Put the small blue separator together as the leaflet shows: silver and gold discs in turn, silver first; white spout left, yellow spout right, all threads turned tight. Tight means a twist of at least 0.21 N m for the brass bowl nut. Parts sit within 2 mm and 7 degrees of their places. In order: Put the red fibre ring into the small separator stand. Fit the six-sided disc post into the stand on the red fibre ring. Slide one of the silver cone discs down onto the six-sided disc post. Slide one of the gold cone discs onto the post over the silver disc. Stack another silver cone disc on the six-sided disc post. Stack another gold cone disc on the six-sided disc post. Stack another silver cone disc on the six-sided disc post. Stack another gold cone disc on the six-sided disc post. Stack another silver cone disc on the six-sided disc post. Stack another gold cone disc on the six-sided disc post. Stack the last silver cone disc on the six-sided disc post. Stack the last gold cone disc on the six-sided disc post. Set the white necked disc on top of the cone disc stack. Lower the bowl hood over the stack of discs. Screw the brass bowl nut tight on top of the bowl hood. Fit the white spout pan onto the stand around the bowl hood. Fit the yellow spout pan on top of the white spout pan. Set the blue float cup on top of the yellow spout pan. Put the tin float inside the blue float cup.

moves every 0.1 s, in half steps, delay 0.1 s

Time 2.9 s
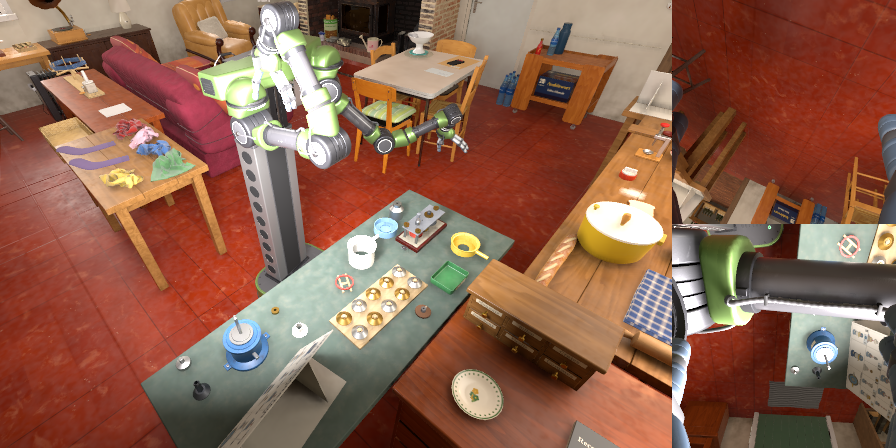C542 R446606511500600500581500442126t500425646i512574647m488574647e488627475 L642736658547588509427533560126t500575645i512426647m488426647e548709635

R496446498e500450500 L497444501e501444498
R496448500e502450501 L497444501e503444499
R496446500e502448501 L498442499e503444499
R496448500e502452501 L498444499e501446498
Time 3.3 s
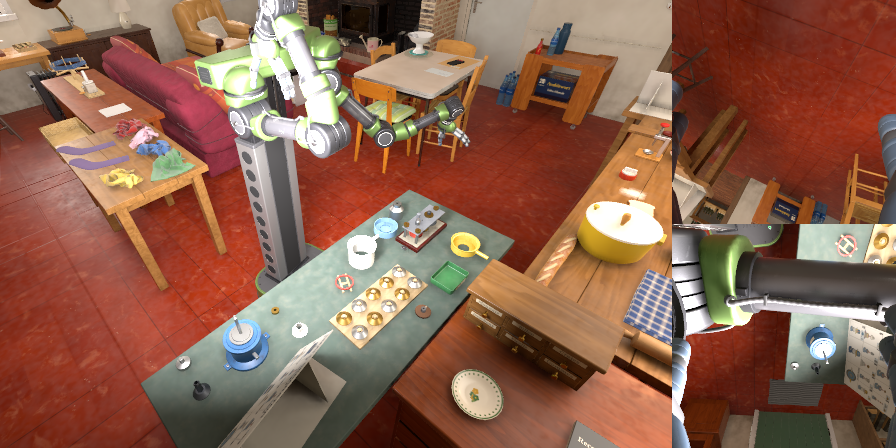C542 R446596511500600500581500442126t500425646i512574647m488574647e488618475 L642726658547588509427533560126t500575645i512426647m488426647e547700635

R496446500e502450501 L498444499e503446499
R496448500e502452501 L497446501e501448498
R496448500e502452501 L496446500e501448498
R496448500e502452501 L496446500e501446498
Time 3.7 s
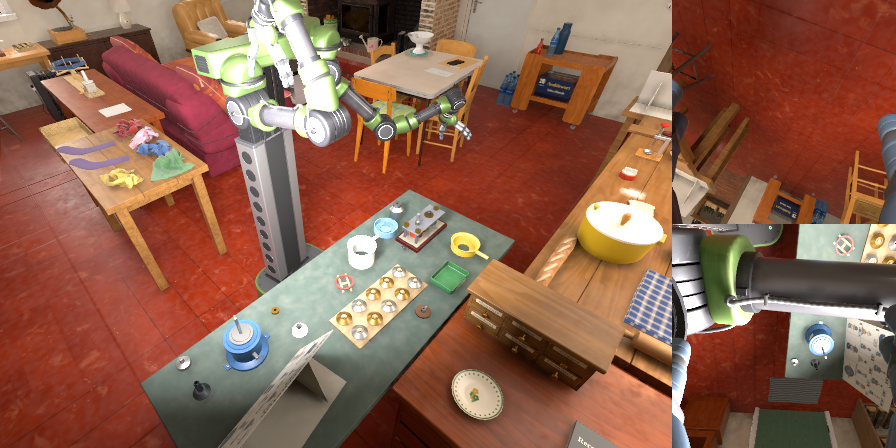C542 R446587511500600500581500442126t500425646i512574647m488574647e488609475 L643717658547588509427533560126t500575645i512426647m488426647e548691635

R496448500e500452500 L496446498e501446498
R496450498e500454500 L498446499e501446498
R496448498e500454500 L498446499e503446499
R496448498e500452500 L497446501e503446499
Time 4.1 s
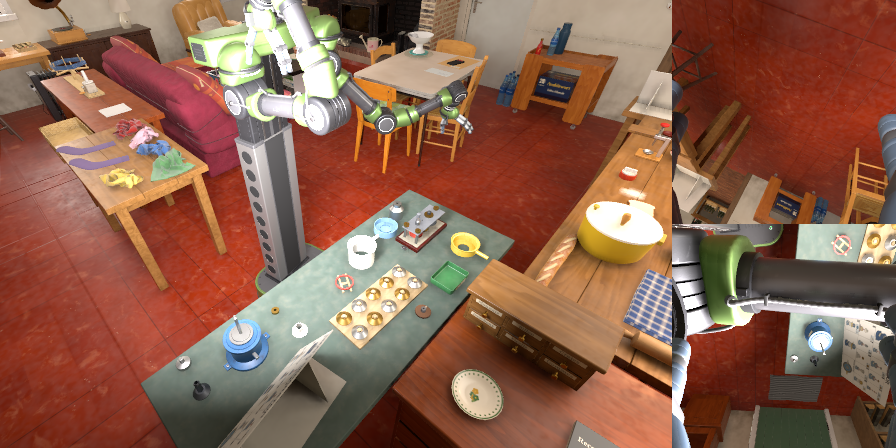C542 R446579511500600500581500442126t500425646i512574647m488574647e488601475 L642708658547588509427533560126t500575645i512426647m488426647e547682635

R496446500e502450501 L496444500e501446498
R496446500e502450501 L496444500e501446498
R496446500e502450501 L496444500e501446498
R496448500e502452501 L498446499e503446499
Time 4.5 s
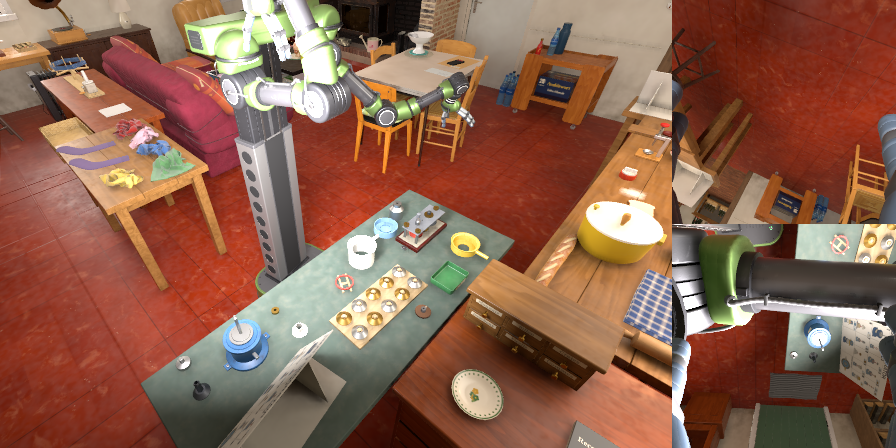C542 R446571511500600500581500442126t500425646i512574647m488574647e488592475 L642701658547588509427533560126t500575645i512426647m488426647e547674635

R496454500e502456501 L498450499e501448498
R496460500e503464499 L498456499e501450498
R496468500e503470499 L496466498e498456499
R496476500 L496474500e498468499
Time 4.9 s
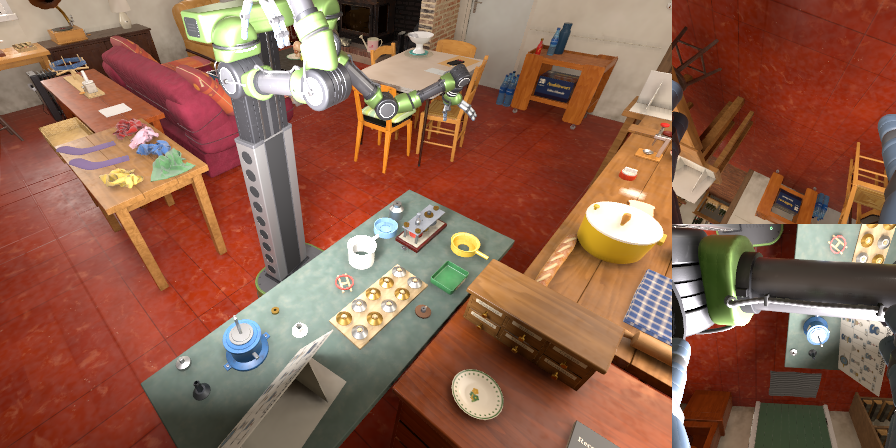C542 R446562511500600500581500442126t500425646i512574647m488574647e488584475 L643692658547588509427533560126t500575645i512426647m488426647e547665635

R496484500 L496482500e501480498
hold
hold
hold
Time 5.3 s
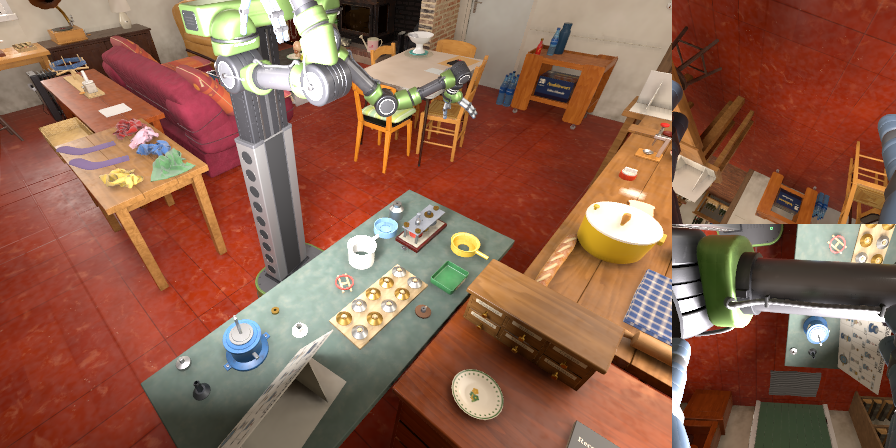C542 R446560511500600500581500442126t500425646i512574647m488574647e488581475 L642689658547588509427533560126t500575645i512426647m488426647e547661635

hold
R495494497 L498490499
R495486497e500490500 L498482499e503484499
R494480499e500484500 L498478499e503478499
R496484500 L496482500
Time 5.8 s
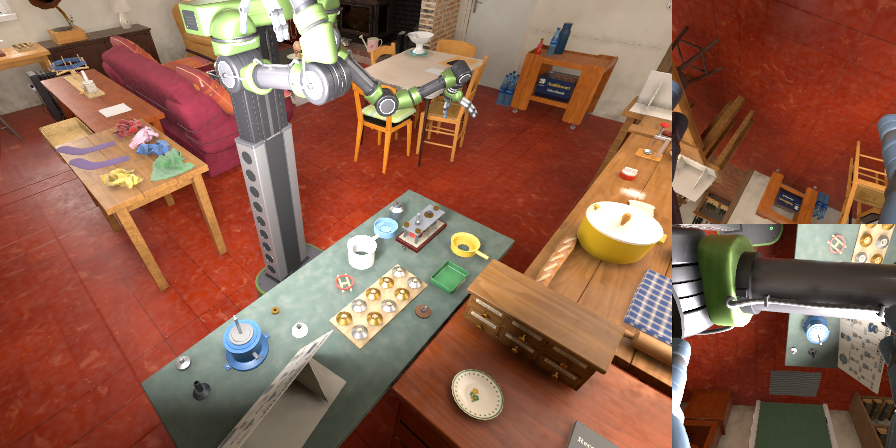C542 R446558511500600500581500442126t500425646i512574647m488574647e488580475 L643688658547588509427533560126t500575645i512426647m488426647e547661635

L496492500
hold
hold
hold
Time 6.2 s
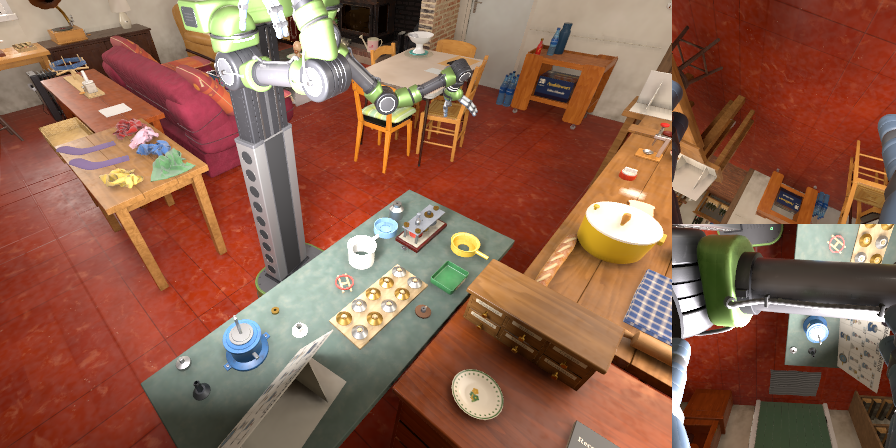C542 R446557511500600500581500442126t500425646i512574647m488574647e488578475 L642687658547588509427533560126t500575645i512426647m488426647e547659635

B504494497
B510483491
B517470484
B523460479
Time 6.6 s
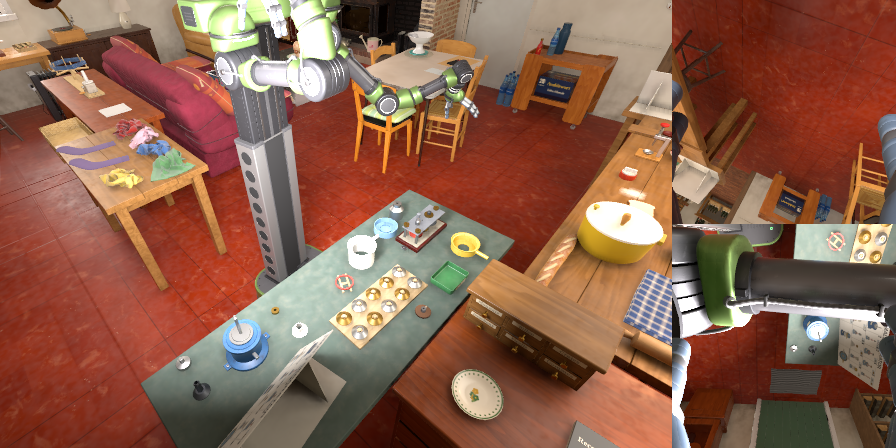C542 R445556509500600499581500441126t500425646i512574647m488574647e486578471 L643687652547588507428534561126t500575645i512426647m488426647e547659630

B528451475
B531446472
B532444470
B531446471
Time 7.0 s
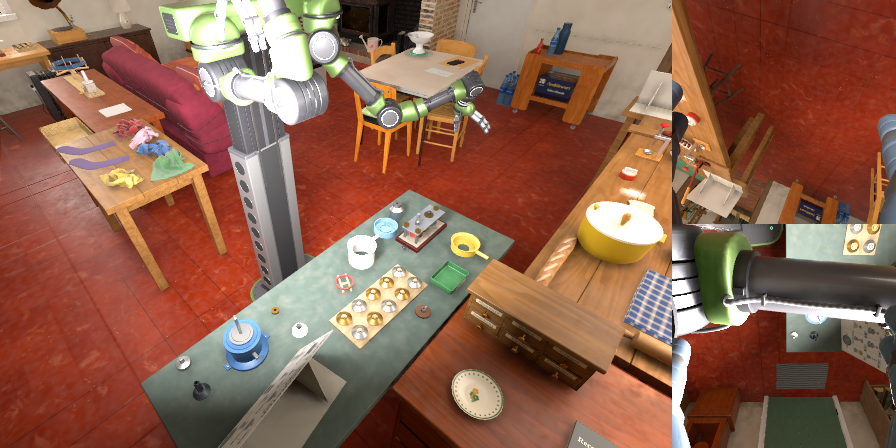C542 R435557480500600500576500435126t500425646i512574647m488574647e474579445 L644686609548588505433533566126t500575645i512426647m488426647e547659600

B528450474
B524458478
B519468482
B512479488
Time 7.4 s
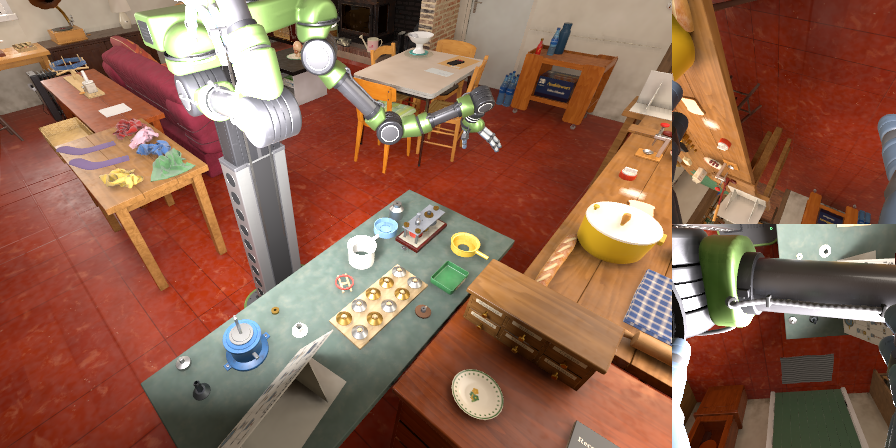C542 R424557459500600500571500430126t500425646i512574647m488574647e461577420 L642686572548588501438533571126t500575645i512426647m488426647e544659568

B505491495
hold
hold
hold
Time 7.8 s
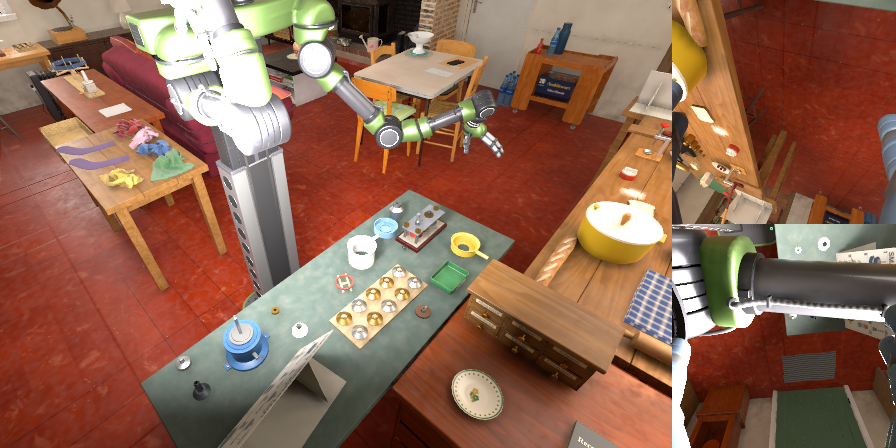C542 R422557455500600500570500429126t500425646i512574647m488574647e457577413 L641686565548588500439533572126t500575645i512426647m488426647e543659560

hold
hold
hold
hold
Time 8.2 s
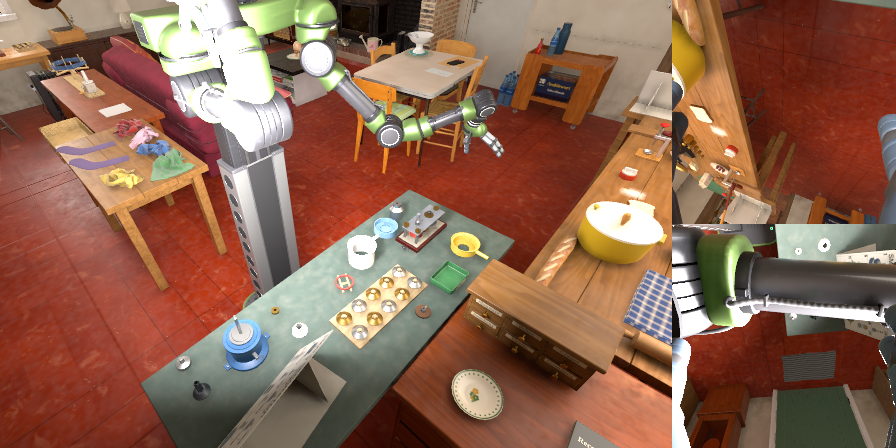C542 R423557456500600500570500429126t500425646i512574647m488574647e457578413 L641687566548588500439533572126t500575645i512426647m488426647e543659560

hold
hold
hold
hold
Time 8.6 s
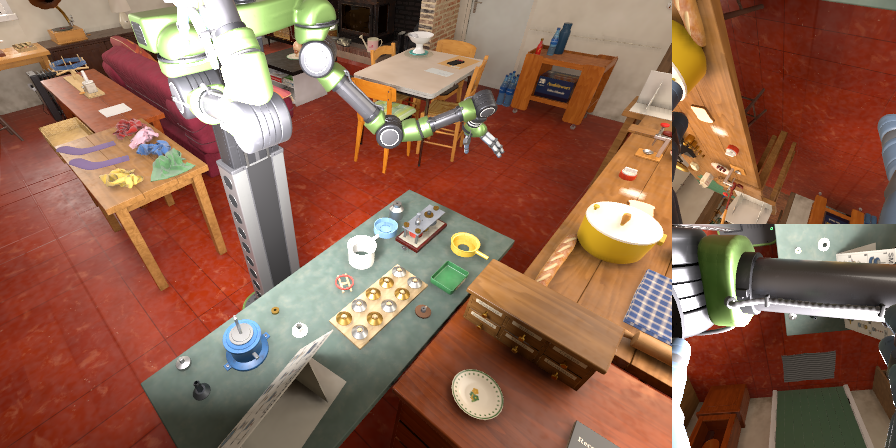C542 R422557456500600500570500429126t500425646i512574647m488574647e457578413 L641687566548588500439533572126t500575645i512426647m488426647e543659560

hold
R498492491507500506500t500508500i500492500m500492500 L487502488499510502500
R501482488516500511500t500512500i500488500m500488500 L477506479499522502500
R507468483526500520500t500511500i500489500m500489500 L466512472501534504500
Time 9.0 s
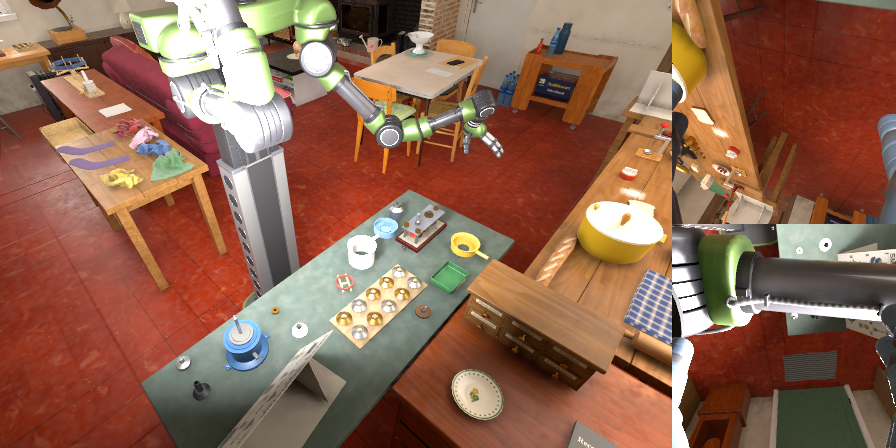C542 R423557456499600500570501429126t500427646i512572647m488572647e457578413 L641687566548588500439533572126t500575645i512426647m488426647e543659560

R512460478533500524500t500510499i500490499m500490499 L459516468500542506500
R516458473536500529500t500503500i500498500m500498500 L453518466502544507500
R519458468538500529500t500514501i500490501m500490501 L449518467502546507500
R521460462538500529500t500502500i500499500m500499500 L446514468504546507500
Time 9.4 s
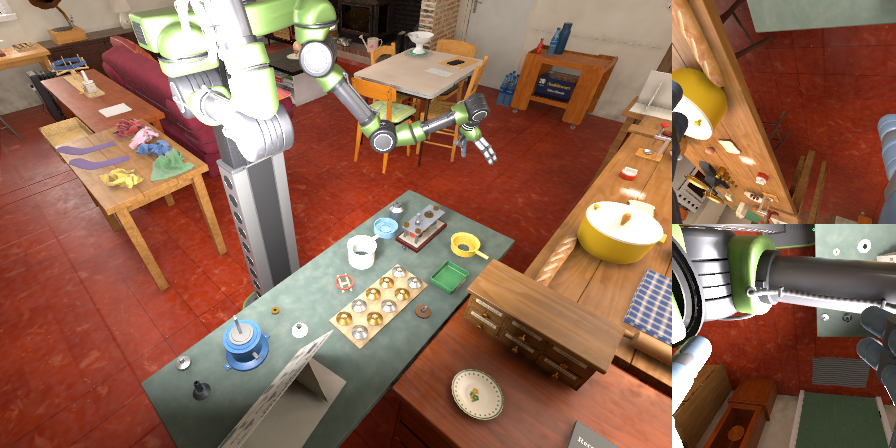C542 R425550452484597520568525431101t500440646i512559647m488559647e457583413 L634690559543590489458531585126t500575645i512426647m488426647e538663559

R523460461538500529500t500513501i500490501m500490501 L445514472504546507500
R523462463536500529500t500496499i500501499m500501499 L443512474504546507500
R524462467536500529500t500496499i500502499m500502499 L442512478504546507500
R525464470538500527500 L441510480507546506500
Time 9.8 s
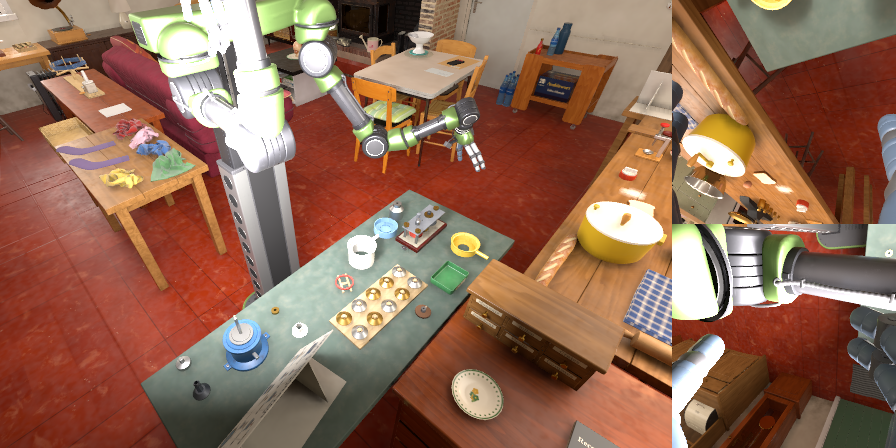C542 R429543446468586540561551440089t500447646i512553647m488553647e457589413 L625693554535592480481527594126t500575645i512426647m488426647e530669559

R529466471538500527500 L440510483509546507500
R531466471538498527500 L440510485509546507500
R530466473538498529500 L439508487510546507500
R532464476538498529500 L438506491510546507500
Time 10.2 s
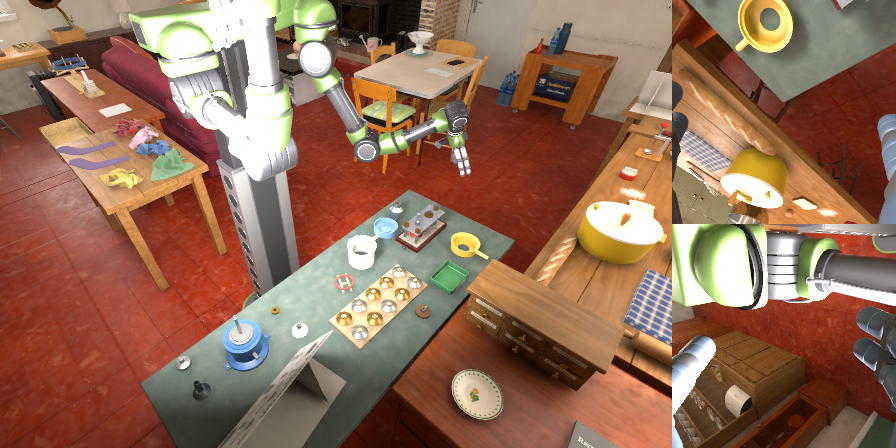C542 R434537441455569557551572454096t500443645i512556647m488556646e458595413 L615695551525594476506523597126t500575645i512426647m488426647e523673559

R534466476538498529500 L437506495511544505500
R536464477538498529500 L437504497511544505500
R538464475538498529500 L436504499513544506500
R542464476538498529500 L437502501515544506500
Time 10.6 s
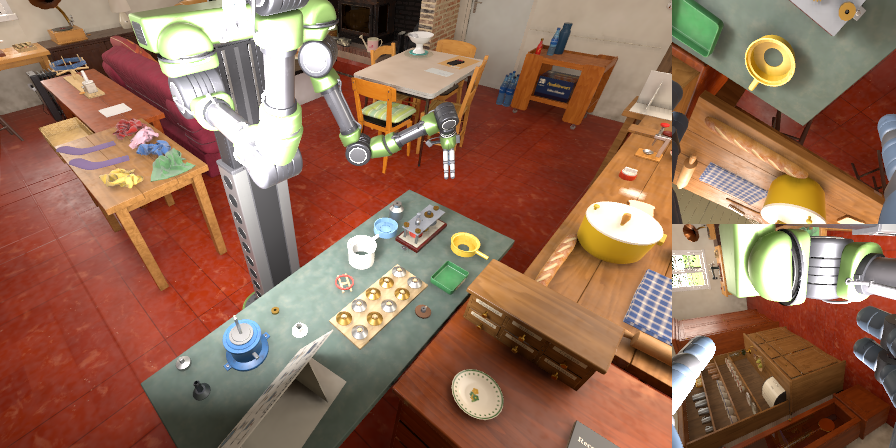C542 R440530437444546569538588472096t500443645i512556646m488556646e460601415 L605696550516596477531517594126t500575645i512426647m488426647e515677559

R544464475537498531500 L436500505515544506500
R549466474537498531500 L438498508515544506500
R553468473535498531500 L437496509515544504500
R556468472535500531500 L439496512517544505500
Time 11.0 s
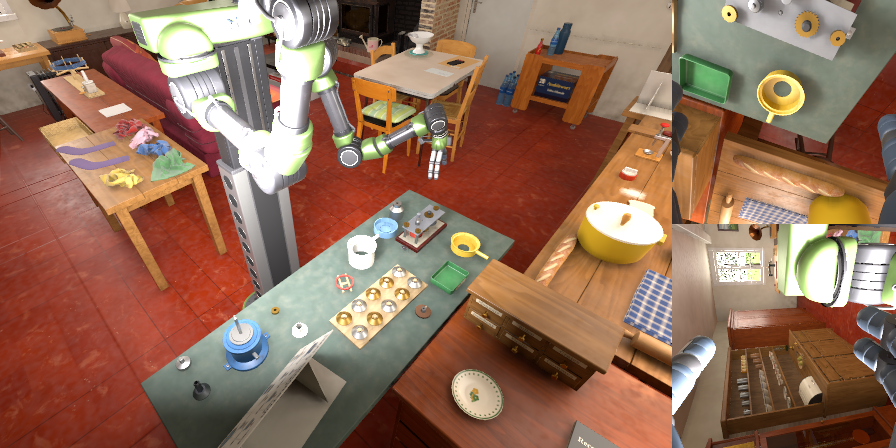C542 R447524434438523575523597490096t500443645i512556646m488556646e461606418 L596696551508598482551511585126t500575645i512426647m488426647e507680560

R559470473535500531500 L438494514517542505500
R562472470536500533500 L441492517519542505500
R567476469536500533500 L445490518520540503500
R571478468535500532500 L454492516516534502500
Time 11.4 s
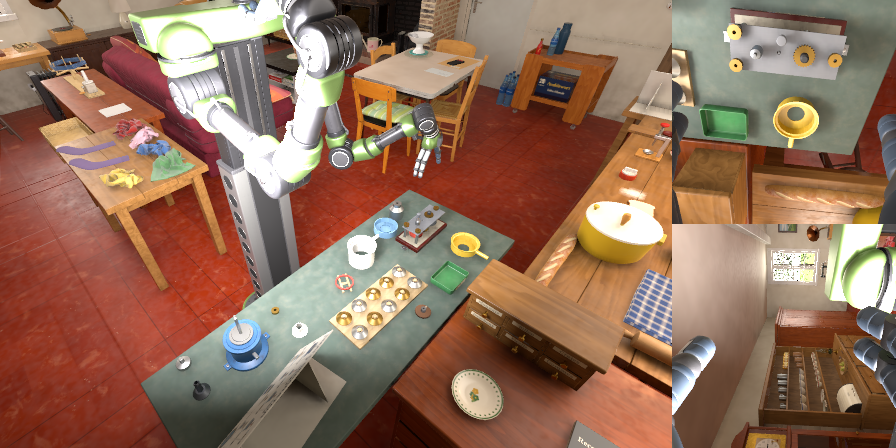C542 R458519429436496577506599510096t500443645i512556646m488556646e463612421 L586696553502600491570505571126t500575645i512426647m488426647e498682561

R576480467535500532500 L463492515512526501500
R579484468534500534500 L476494510508516502500
R583488469534500534500
R586492468533500536500
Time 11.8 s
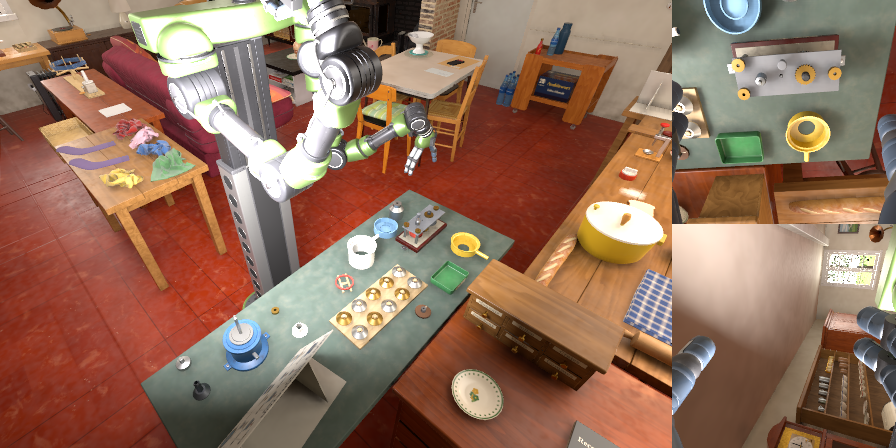C542 R472514422440465572484593532096t500443645i512556646m488556646e465617424 L579694556500600500582500557126t500575645i512426647m488426647e492683562

R590498467532500536500
R592504468532502536500
R595510466532502536500
R596514467532502536500
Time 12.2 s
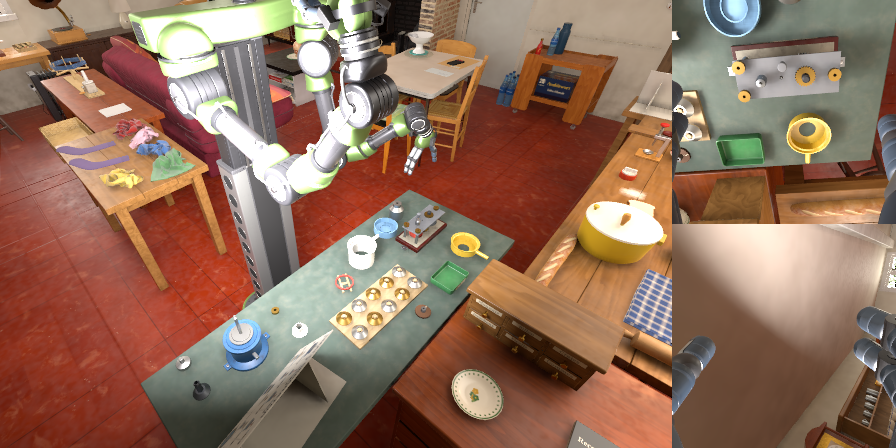C542 R487513417449443565468582547096t500443645i512556646m488556646e466623428 L579694556500600500582500557126t500575645i512426647m488426647e492683562

R598520467531500538500
R600526470529500537500
R603532473529502539500
R605538473529502539500
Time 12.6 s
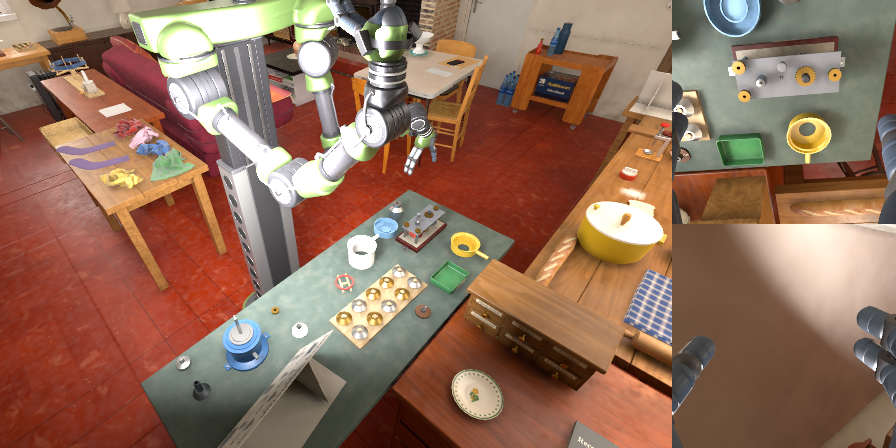C542 R506517410465421551451562562096t500443645i512556646m488556646e467628433 L579694556500600500582500557126t500575645i512426647m488426647e492683562

R605546473528502541500
R605552475526502540500
R604560477526502540500
R603566481524502540500
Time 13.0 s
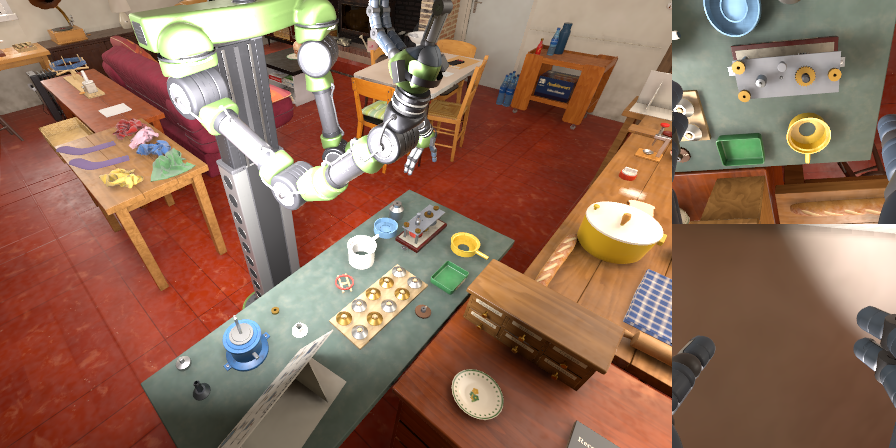C542 R525524405486408538440538570096t500443645i512556646m488556646e467633437 L579694556500600500582500557126t500575645i512426647m488426647e492683562

R604572483524502540500
R601578487524502542500
R600584491524502542500
R597592494523500544500
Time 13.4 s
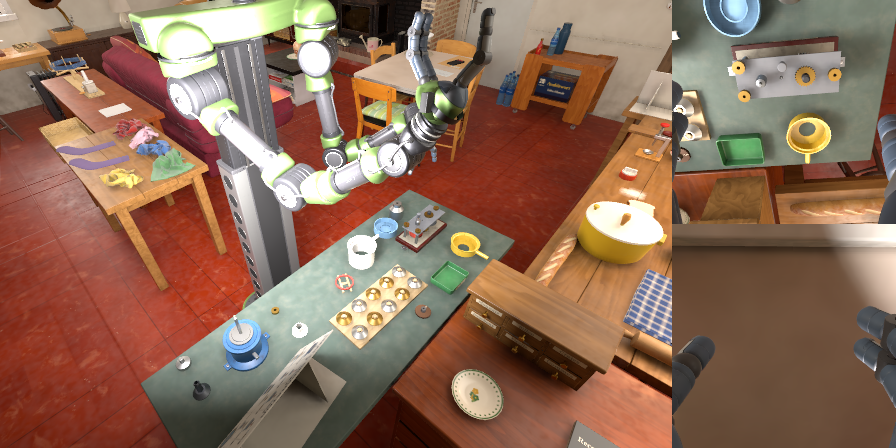C542 R544536402509403524435513575096t500443645i512556646m488556646e467638442 L579694556500600500582500557126t500575645i512426647m488426647e492683562

R592594497521500543500
R589600500521502543500
R581598500520502539500
R565586504516502533500
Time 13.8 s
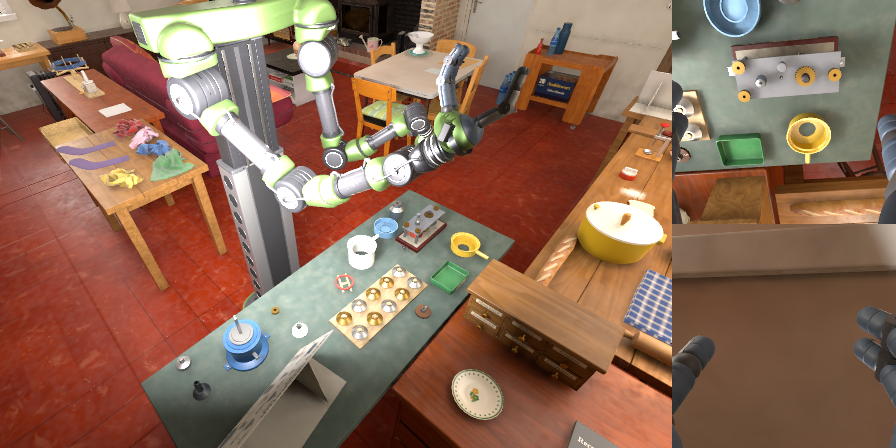C542 R561553401533406512435487575096t500443645i512556646m488556646e466643447 L579694556500600500582500557126t500575645i512426647m488426647e492683562

R548568507511500526500
R534554505507500521500
R528546506507500519500
R530552504507500521500
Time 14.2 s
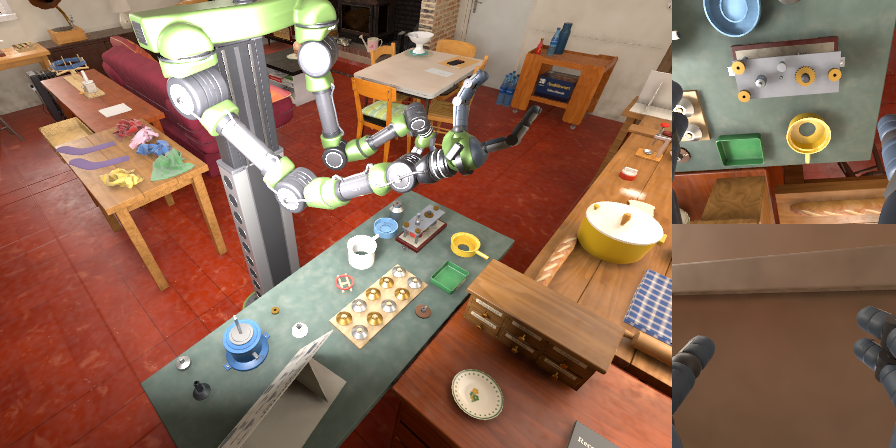C542 R571565401546412505439472574096t500443645i512556646m488556646e466646450 L579694556500600500582500557126t500575645i512426647m488426647e492683562

R541574509511500528500
R552598514514500533500
R555614517515500537500
R553620519514500539500
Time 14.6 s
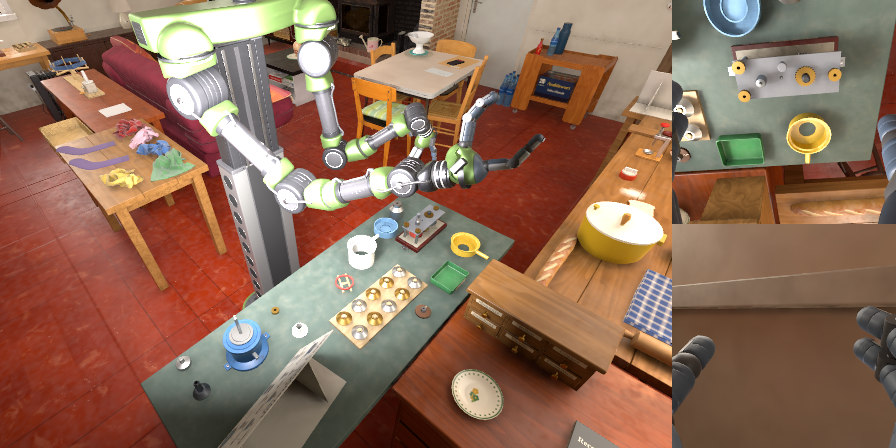C542 R579578403560420500444458572096t500443645i512556646m488556646e465649453 L579694556500600500582500557126t500575645i512426647m488426647e492683562

R548624522513500541500
R542626526513500541500
R536628527513500541500
R528616526513500537500
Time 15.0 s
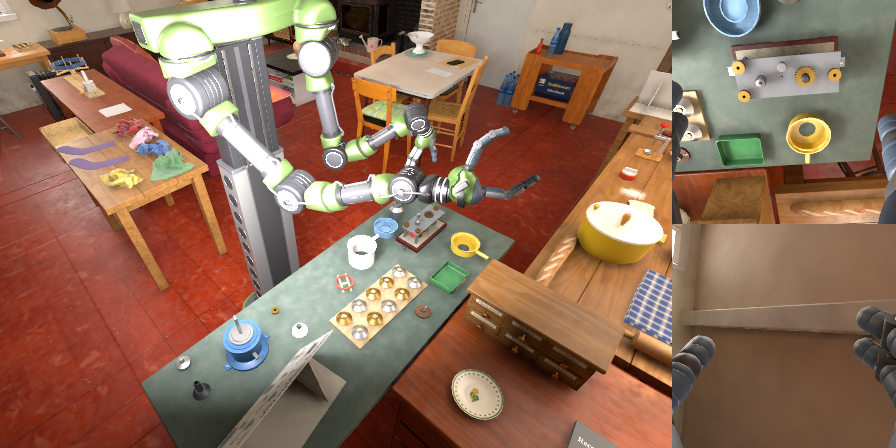C542 R588600406577436494456441568096t500443645i512556646m488556646e463653457 L579694556500600500582500557126t500575645i512426647m488426647e492683562

R516576519
R506538510
R499508502
hold
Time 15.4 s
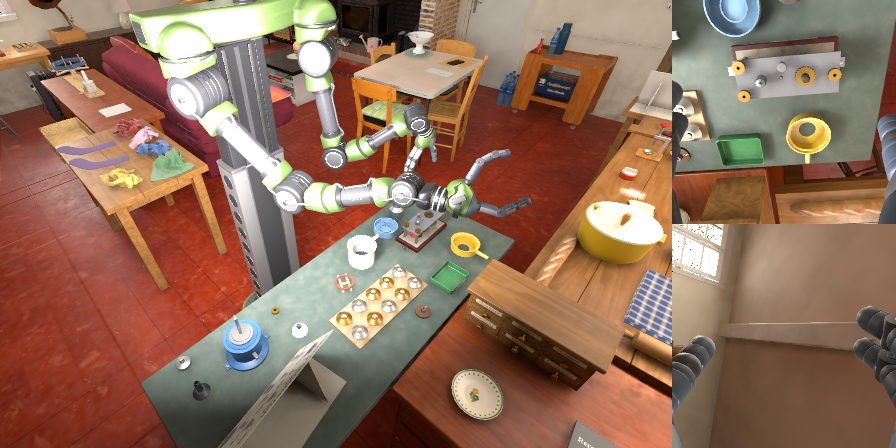C542 R591613409585447491465433565096t500443645i512556646m488556646e462655460 L579694556500600500582500557126t500575645i512426647m488426647e492683562

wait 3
R496496501 L496498499
R494494500 L494498498
R492494500
L494498500
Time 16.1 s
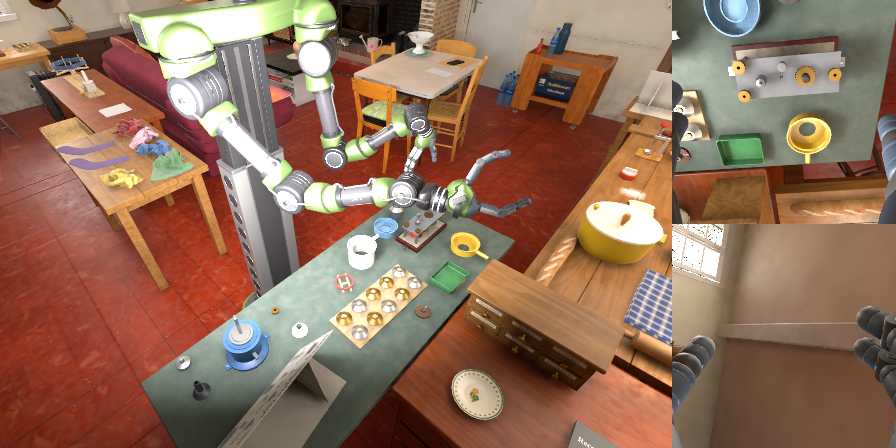C542 R591613409585447492465433565096t500443645i512556646m488556646e462655460 L579694556500600500582500557126t500575645i512426647m488426647e492683562

hold
hold
R496498501
hold
R498514506500498506500
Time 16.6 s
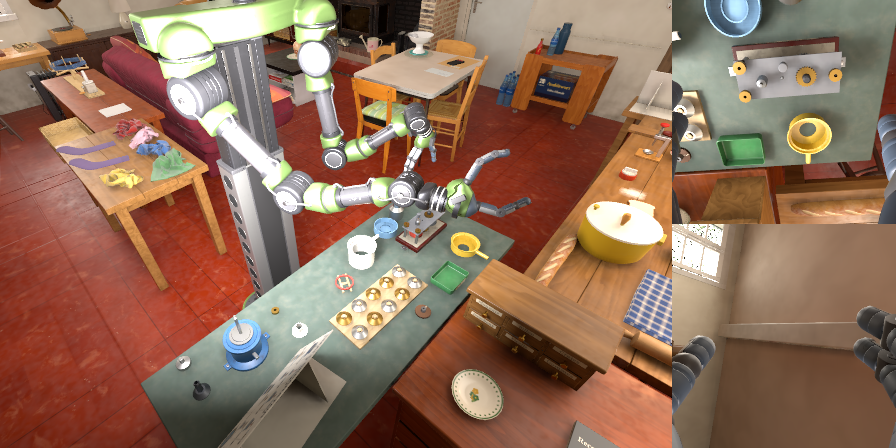C542 R591613409585447492465433565096t500443645i512556646m488556646e462655460 L578694556500600500582500557126t500575645i512426647m488426647e492683562

R506554516505498518500
R510594525508498529500
R511620534511500536500
R508628538510500540500
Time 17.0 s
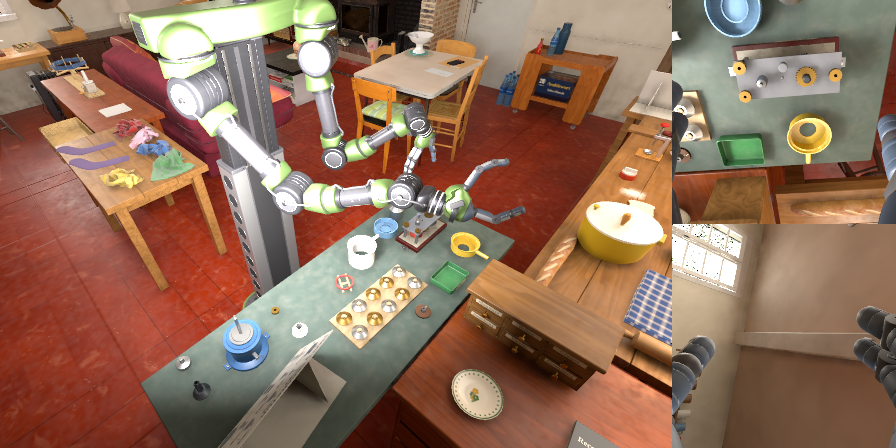C542 R593623412590457491472427563096t500443645i512556646m488556646e461657461 L578694556500600500582500557126t500575645i512426647m488426647e492683562

R503630540510500540500
R497632541510498540500
R490630543510498540500
R484628541510498540500
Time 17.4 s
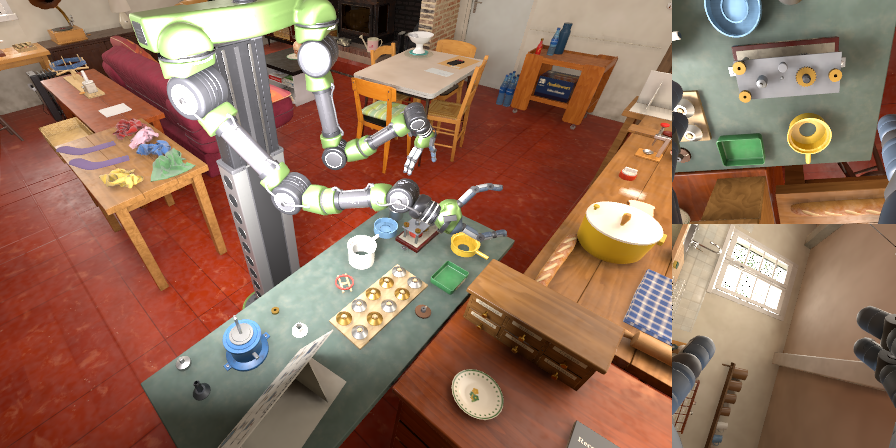C542 R594645418597479489489419558096t500443645i512556646m488556646e459660465 L578694556500600500582500557126t500575645i512426647m488426647e492683562

R479626544509498542500
R474624547507498541500
R468624547507498541500
R462622548508498540500
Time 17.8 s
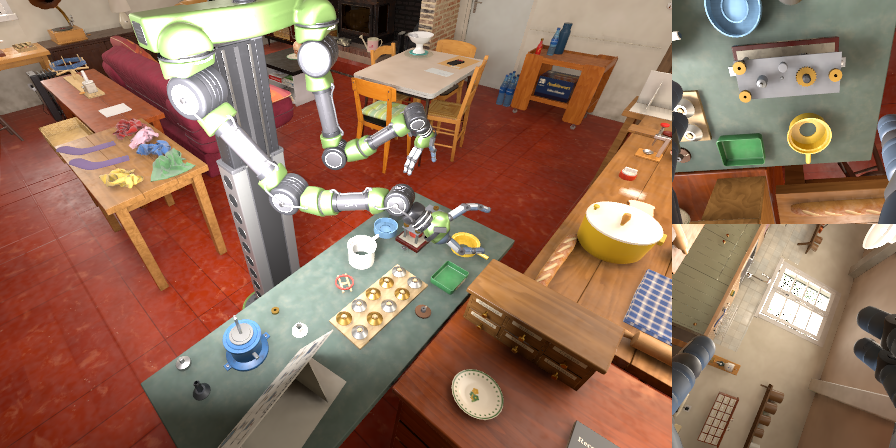C542 R591668426599504490509416554096t500443645i512556646m488556646e456663468 L578694556500600500582500557126t500575645i512426647m488426647e492683562

R456622548507498541500
R452618547507498541500
R445616547507498541500
R441614548507498541500
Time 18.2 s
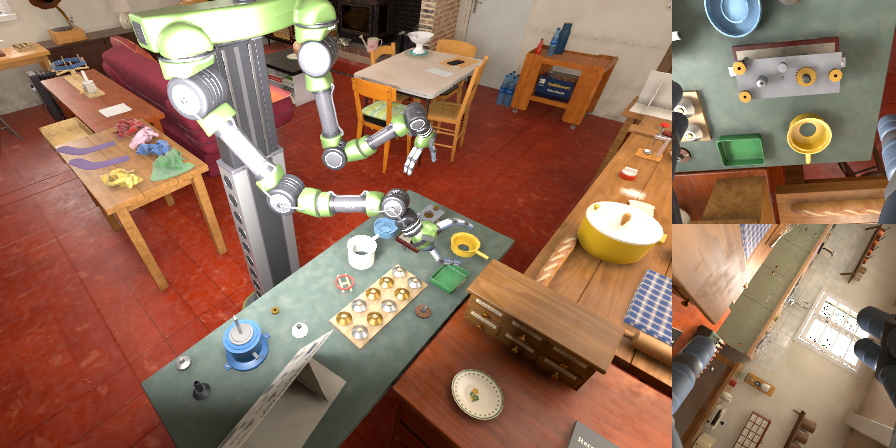C542 R584689434596527492528418551096t500443645i512556646m488556646e453666472 L578694556500600500582500557126t500575645i512426647m488426647e492683562

R435612548505498541500
R430608549505498541500
R424604549505498541500
R420600548505498543500
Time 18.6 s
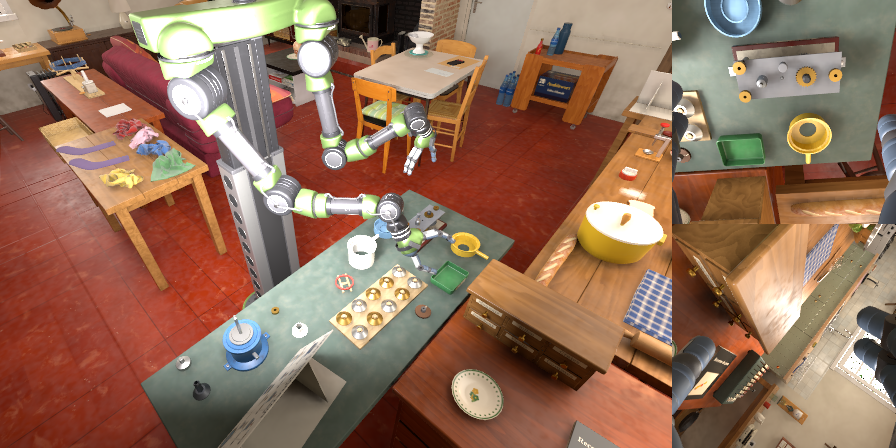C542 R573709442587549494546426549096t500443645i512556646m488556646e450669475 L578694556500600500582500557126t500575645i512426647m488426647e492683562

R414596549505498543500
R412592548505498543500
R406590547505498543500
R402584545505498543500
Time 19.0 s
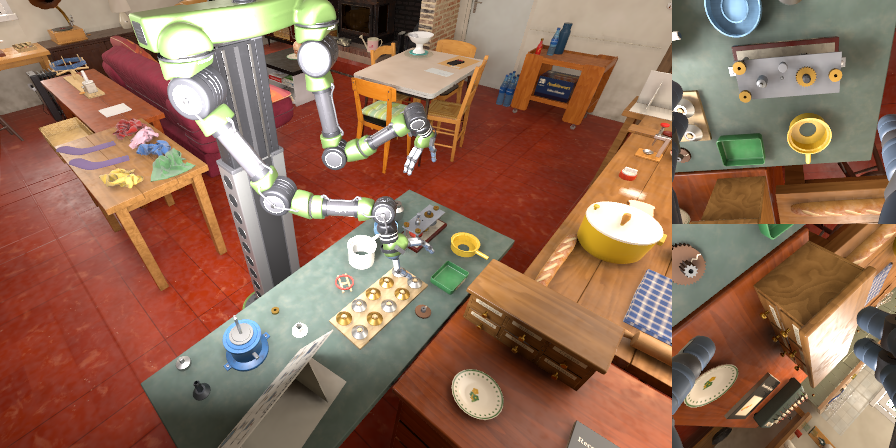C542 R559726450572569496562438547096t500443645i512556646m488556646e446672478 L578694556500600500582500557126t500575645i512426647m488426647e492683562

R396580546504498545500
R394574545504498545500
R388570544502498544500
R386566543502498544500
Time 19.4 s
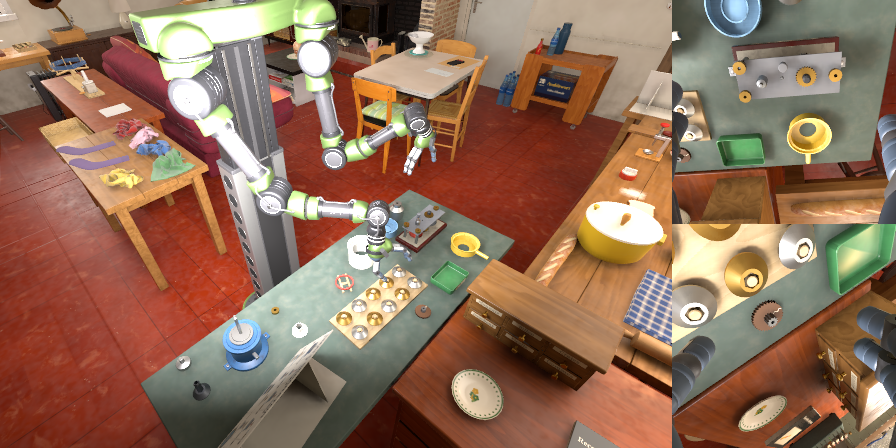C542 R542740458552585499576454547096t500443645i512556646m488556646e442674481 L578694556500600500582500557126t500575645i512426647m488426647e492683562

R380560541502498546500
R380554541502500546500
R377548540501500548500
R380540537502500546500
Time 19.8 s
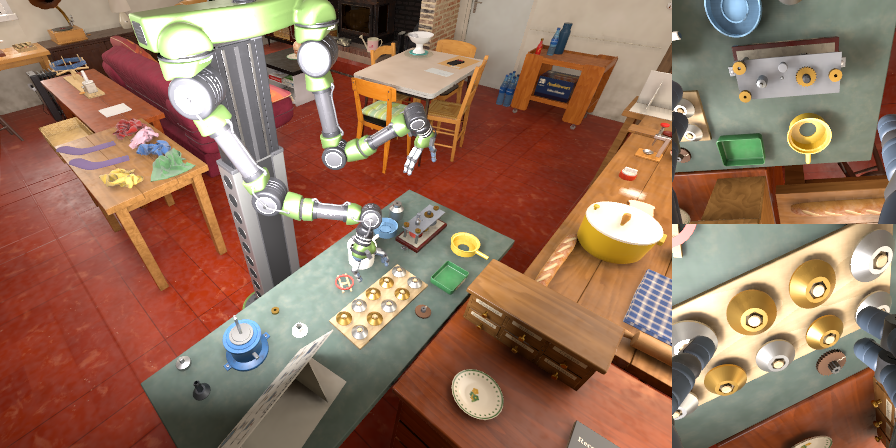C542 R522751465528596500585475547096t500443645i512556646m488556646e437676483 L578694556500600500582500557126t500575645i512426647m488426647e492683562

R392532530501498540500
R410524525501500534500
R433514519499500525500
R453508514500500516500
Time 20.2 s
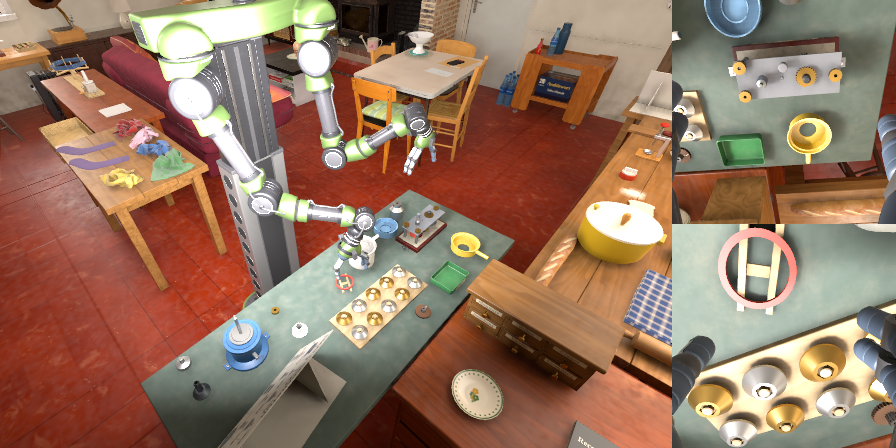C542 R504756470506600500588495547096t500443645i512556646m488556646e433678485 L578694556500600500582500557126t500575645i512426647m488426647e492683562

R473504507
R487502503501500504500
hold
hold
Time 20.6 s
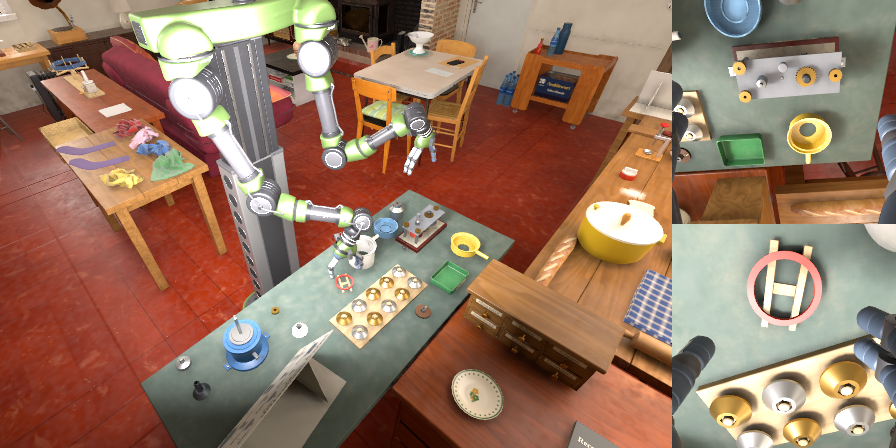C542 R499757471500600500588500547096t500443645i512556646m488556646e431679486 L578694556500600500582500557126t500575645i512426647m488426647e492683562

R498498499
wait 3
R500500500
hold
hold
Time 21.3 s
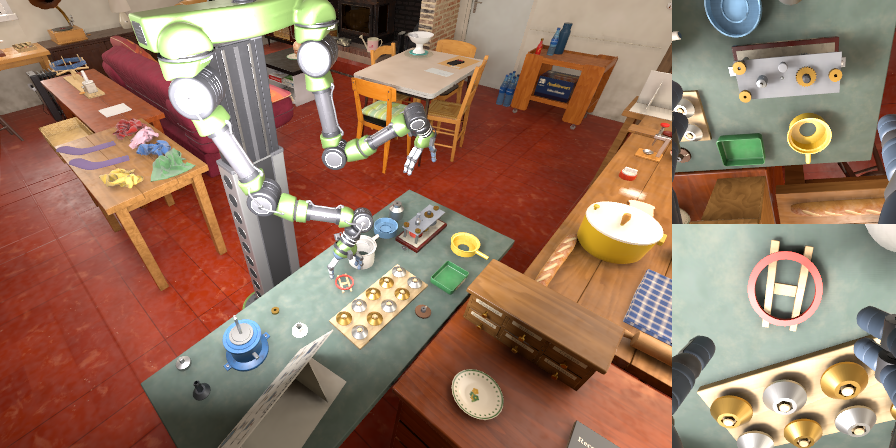C542 R499757471500600500588500547096t500443645i512556646m488556646e432679485 L578694556500600500582500557126t500575645i512426647m488426647e492683562

hold
E501500
E514501
E541502
E573503
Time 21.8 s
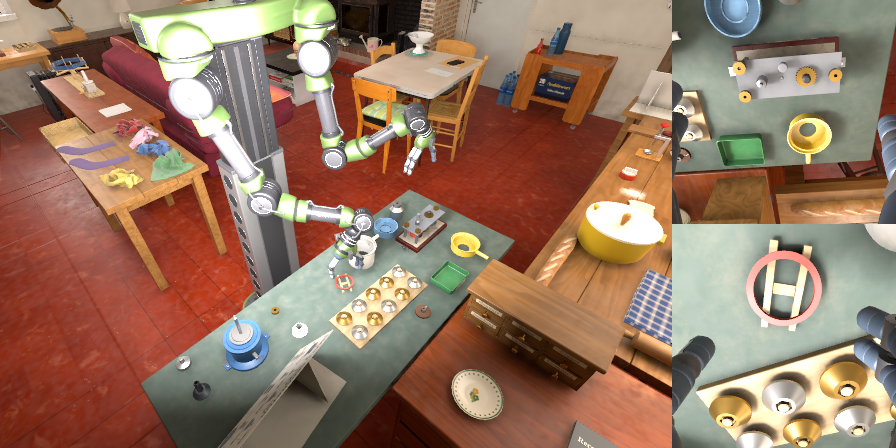C542 R499757471500600500588500547096t500443645i512556646m488556646e432678485 L578694556500600500582500557126t500575645i512426647m488426647e492683562

E595503
E597503
E577503
hold
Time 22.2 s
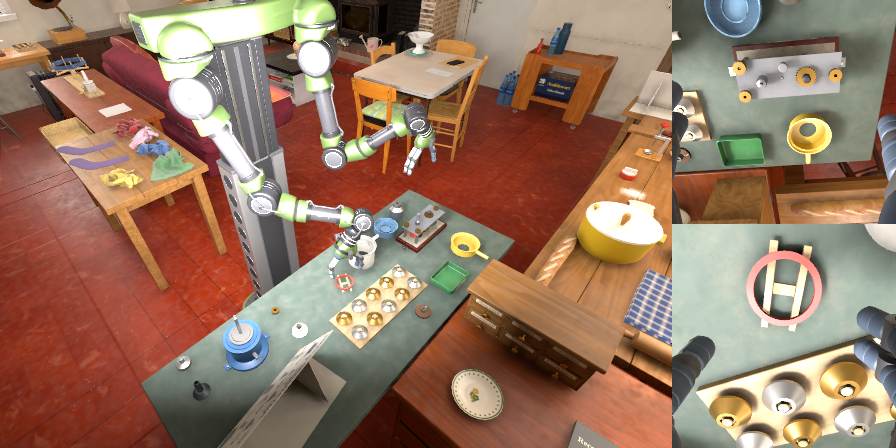C542 R499757471500600500588500547096t500443645i512556646m488556646e432678485 L578694556500600500582500557126t500575645i512426647m488426647e492683562

hold
hold
hold
hold
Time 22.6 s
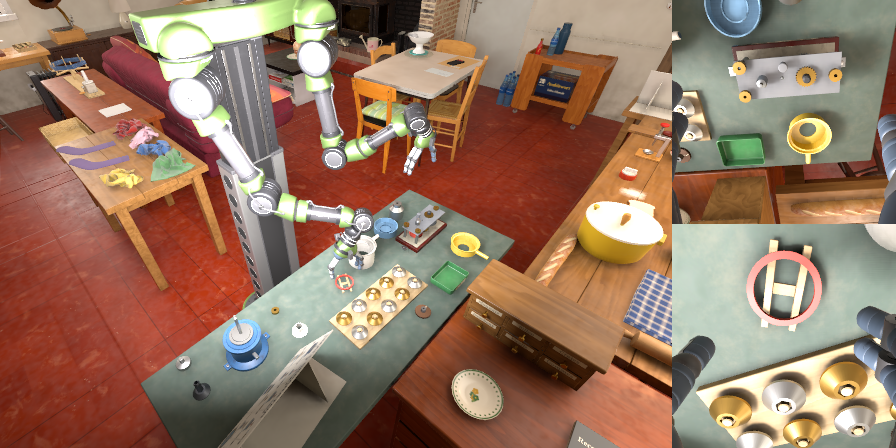C542 R499757471500600500588500547096t500443645i512556646m488556646e432678485 L578694556500600500582500557126t500575645i512426647m488426647e492683562

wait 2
R497500500500494500500
R497500500500488500500
R497500500500484500500
R497502503500484500500
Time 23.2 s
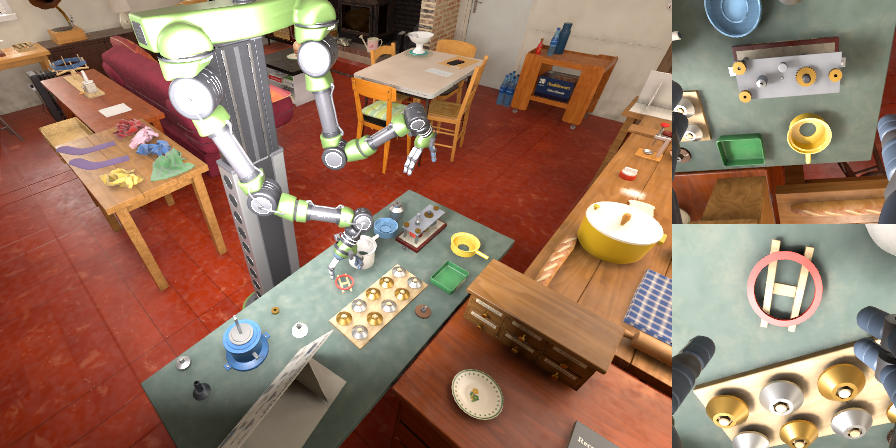C542 R499757471500600500586500551096t500443645i512556646m488556646e432679486 L578694556500600500582500557126t500575645i512426647m488426647e492683562

R493518513
R490534521500492500500
R490544521500492500500
R493540513500488500500
